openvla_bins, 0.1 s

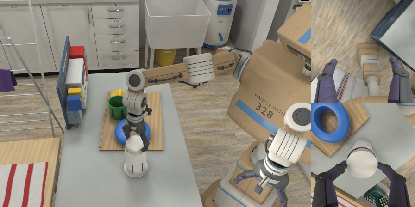R -78 159 1093, -3 73 68, 74 47 -48, 68, tips 0 -45 146, 0 40 147. L 307 273 815, -3 74 68, -74 -47 48, 126, tips 0 75 146, 0 -74 147. Base. Camera 1911, 4 -74 -68

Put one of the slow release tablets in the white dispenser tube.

128 128 128 128 128 128 108 128 128 128 128 128 128 128 128 128 128 128 128 255 128 128 128 128 128 128 128 128 128
